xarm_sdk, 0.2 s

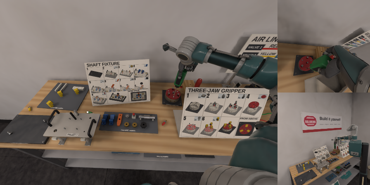R 530 -441 258, -1 0 -100, 53 -85 0, 36, tips 15 20 124, 23 70 125, 6 70 126, -10 43 56, -22 42 51. Base. Head -20 47. Camera 129 -34 663, 64 -23 -73, -34 -94 0
arm.set_servo_cartesian([529.8, -440.8, 257.5, -179.9, 0.6, 32.1])
arm.set_gripper_position(315)
arm.move_thumb(14.5, 19.6, 124.1)
arm.move_index(23.3, 70.1, 125.1)
arm.move_middle(6.4, 70.2, 125.9)
arm.move_ring(-9.9, 43.3, 55.8)
arm.move_little(-22.0, 41.7, 51.1)
base.move(0.0, 0.0, 0.0)
head.move(-20.0, 47.0)

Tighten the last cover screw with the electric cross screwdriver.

arm.set_servo_cartesian([530.2, -440.8, 257.6, -180.1, 0.5, 31.6])
arm.set_gripper_position(180)
arm.move_thumb(18.4, 59.8, 109.4)
arm.move_index(21.3, 51.0, 119.1)
arm.move_middle(5.5, 50.2, 117.9)
arm.move_ring(-10.1, 42.6, 56.0)
arm.move_little(-21.4, 41.3, 51.2)
base.move(0.0, 0.1, 0.0)
